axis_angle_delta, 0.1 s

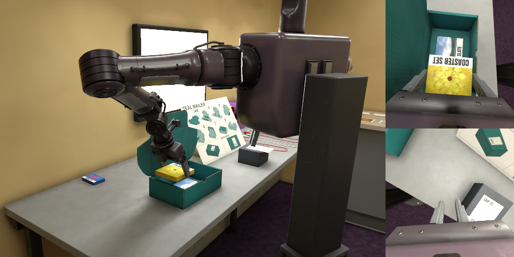R 412 -226 1055, 11 13 -98, 87 -49 3, 24. L 340 207 1035, 16 -42 -89, -94 -35 0, 99. Base. Camera -604 745 1474, 81 -52 -25, -53 -85 3

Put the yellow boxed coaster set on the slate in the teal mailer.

right position: 0.0 0.0 0.0; rotation: 0.15 -0.98 -0.14 0.1
left position: 2.2 -5.1 -0.3; rotation: -0.55 -0.83 0.09 0.2; gripper: 9.5
base: 0.0 0.0 0.0
